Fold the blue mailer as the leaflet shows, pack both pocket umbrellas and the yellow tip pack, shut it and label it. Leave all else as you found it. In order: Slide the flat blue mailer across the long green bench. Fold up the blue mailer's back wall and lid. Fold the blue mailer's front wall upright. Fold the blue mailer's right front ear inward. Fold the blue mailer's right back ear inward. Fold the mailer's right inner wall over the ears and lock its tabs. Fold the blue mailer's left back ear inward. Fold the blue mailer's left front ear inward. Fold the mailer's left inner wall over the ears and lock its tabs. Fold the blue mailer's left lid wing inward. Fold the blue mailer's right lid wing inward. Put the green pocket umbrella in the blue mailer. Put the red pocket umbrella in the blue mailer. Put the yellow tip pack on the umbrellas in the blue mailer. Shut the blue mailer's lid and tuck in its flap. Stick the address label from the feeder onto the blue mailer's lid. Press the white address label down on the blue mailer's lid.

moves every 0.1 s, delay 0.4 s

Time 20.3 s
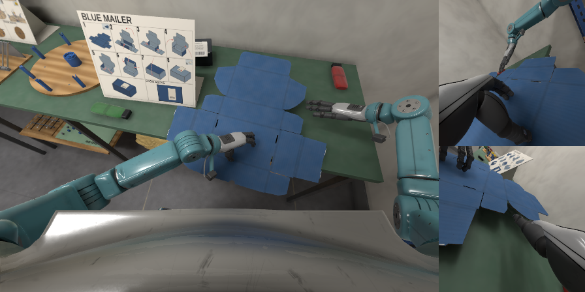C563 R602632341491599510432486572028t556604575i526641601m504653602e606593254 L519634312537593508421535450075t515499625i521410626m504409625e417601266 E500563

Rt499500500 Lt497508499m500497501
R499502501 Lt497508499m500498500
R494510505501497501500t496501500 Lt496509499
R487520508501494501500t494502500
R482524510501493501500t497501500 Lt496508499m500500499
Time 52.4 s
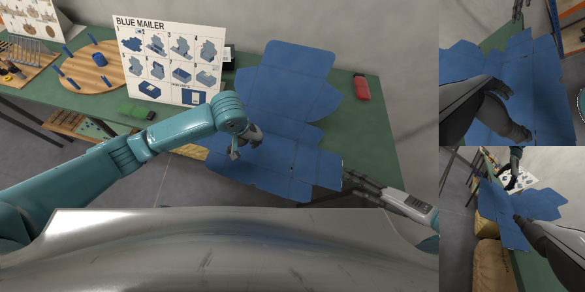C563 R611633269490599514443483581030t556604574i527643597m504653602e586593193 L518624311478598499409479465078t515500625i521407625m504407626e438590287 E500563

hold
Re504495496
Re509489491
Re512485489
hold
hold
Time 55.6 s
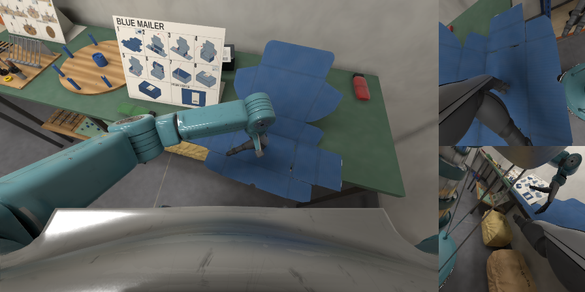C563 R562660246487597520447476581030t556604574i527643597m504653602e561574170 L521633312454588490418453466096t517531614i522385620m504385624e453580295 E500563

R496481520e528498503 Lm503480491
R499472509e525487497 Lm502480491
R502467506 Lm500479490
R503467510 Lm499481491
R505470515m499504496 Lm499487495
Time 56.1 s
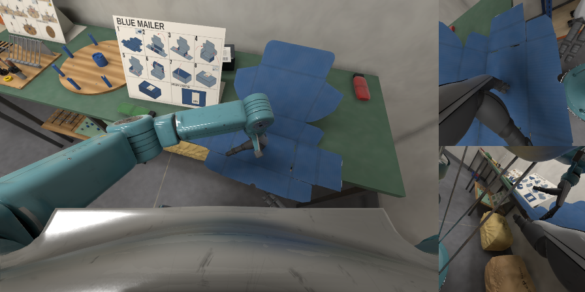C563 R552659259487597520447476581030t556604574i527643597m504653602e570578173 L521632312454588490418454465096t517531614i522385620m505384624e453580295 E500563

R507473520m498505495e507503504 Lm500497501
R510478526e509512510 Lm502505506
R511484530m497507492e508520515
R512491532m495507491e507525519
R512496531e508524521
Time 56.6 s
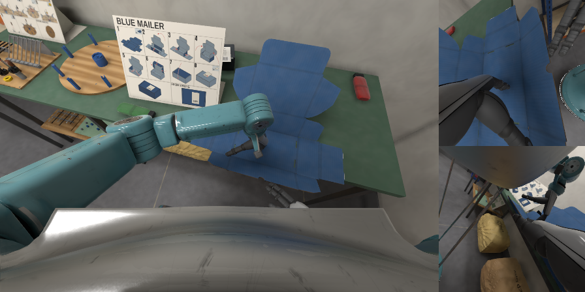C563 R554642264487597519446477581027t556604574i527643597m506649607e577574172 L521633312455589491418455465096t517531614i522384620m502372618e453580295 E500563

R508499521m494503495e505516514 Lm502503502
R504500508m493503496e500506505
R499500495e495496495
R497500487m493502497e492488487
R497500489
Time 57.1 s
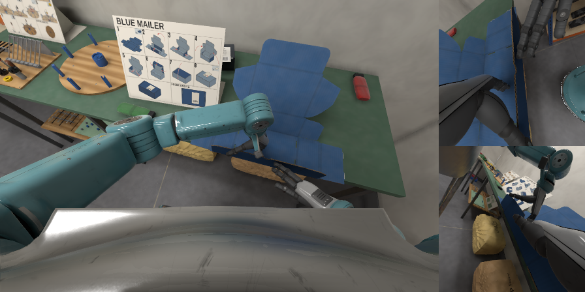C563 R558638277487597520446476581030t556604574i527643597m507654601e581582179 L522632312456589491418455465096t517531614i522384620m503374622e452580295 E500563

hold
hold
hold
Lt499497502
Rm497501499 Lt498486507
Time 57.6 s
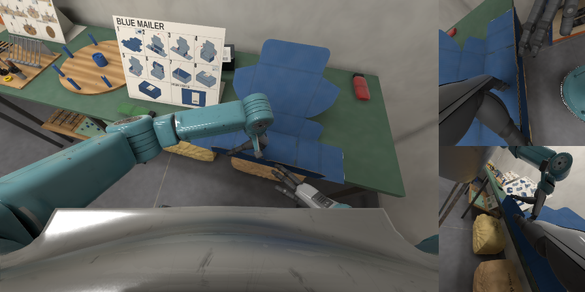C563 R557637274487597520446476581030t556604574i527643597m503654600e580580177 L522632312456589491417456465096t517531614i522384620m502374622e452580295 E500563

Lt498478509
Rm498501499 Lt497476508
Lt496476505
Rm500500501 Lt493479503
Rm502499502 Lt495484501
Rm503498503 Lt501494500
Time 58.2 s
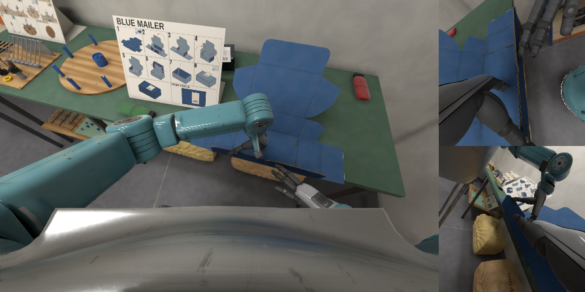C563 R557637274487597520446476581030t556604574i527643597m502655600e580580177 L522632312456589491417456465096t516518621i522384620m502374622e452580295 E500563

Lt508497500
Lt508498500
Lt507496500
hold
hold
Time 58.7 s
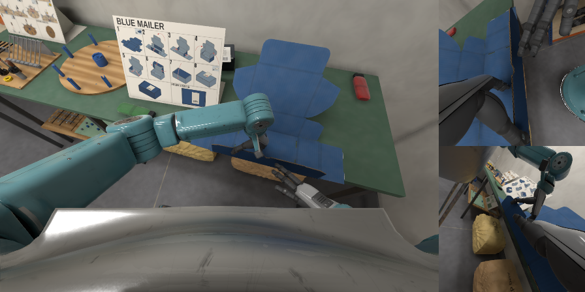C563 R557637274487597520447476581030t556604574i527643597m503654601e579580177 L522632312455589491418455465096t512502623i522384620m502374621e453580295 E500563

R512501497500498500500
R524501494500496500500
R530501493500496500500
R530501493500496500500
R531502493497495498500e524486504
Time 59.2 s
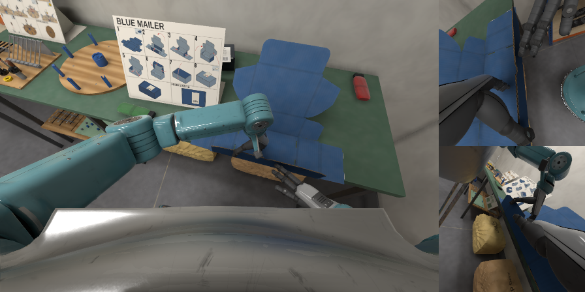C563 R557637274487597520447476581030t556604574i527643597m504654602e579580177 L522632312456589491417456465096t521501622i522384620m502374621e452580294 E500563

R534502495495493495500e517495507
R537503496493491493500e512503510
R538503496491490492500e511507512
R538503496490490492500e515506515
R536503496491491492500e514506514
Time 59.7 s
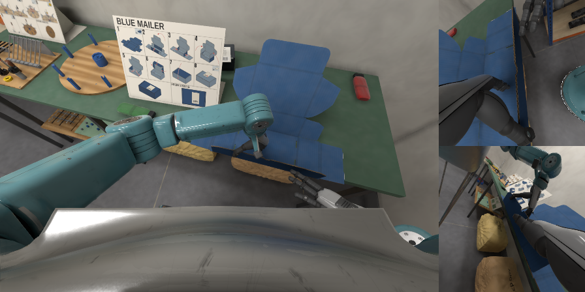C563 R575638269488598516438480576030t556604574i527643597m504654602e595571179 L522632312456589491417456465096t522501622i522384620m502374621e452580295 E500563

R523502498494495494500e508504509
R509501500e502503504
hold
hold
hold
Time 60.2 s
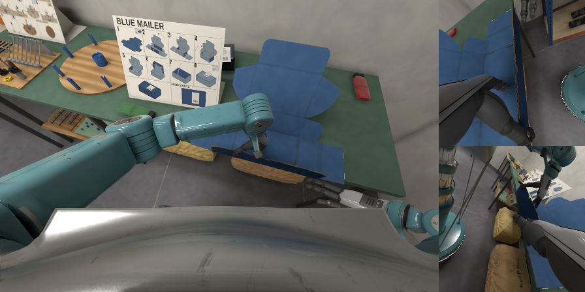C563 R592639266499600502426498567030t556604574i527643597m504654602e601574184 L522632311456589491417456465096t522501622i522384620m502374621e452580294 E500563

hold
hold
R501501500
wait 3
Lt499491502
Lt499490502
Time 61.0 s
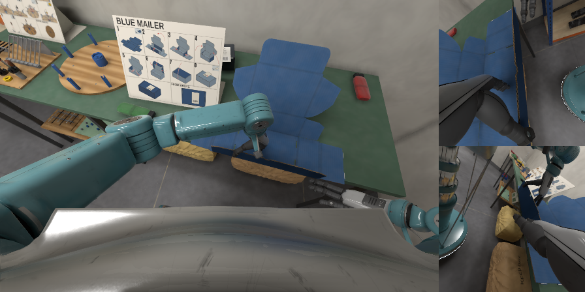C563 R593639266500600500425500567030t556604574i527643597m504654602e601574185 L522632311456589491417456465096t522501622i522384620m502374621e452580295 E500563

hold
hold
hold
hold
hold
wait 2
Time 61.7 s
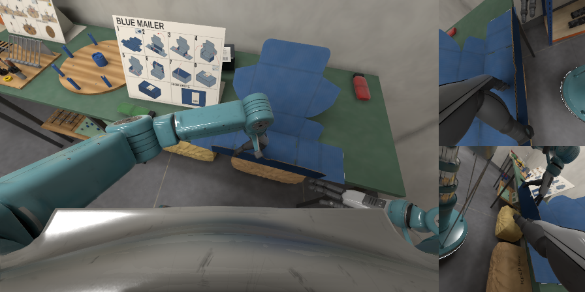C563 R593639266500600500426500567030t556604574i527643597m504654602e601574185 L522632312456589491418455465096t522497624i522384620m502373621e452580295 E500563

Re494506501
Re482518501
Re473527503
Re471529506
Re473527509
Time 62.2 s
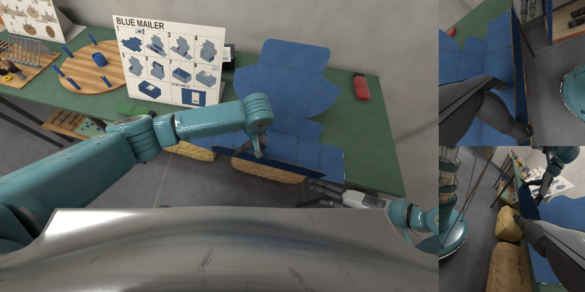C563 R593639266500600500425500567030t556604574i527643597m504654602e600575185 L522632312456589491418455465096t522496624i522384620m502373621e452580295 E500563

Re482518507
hold
hold
hold
L494511502497505506500e505493503
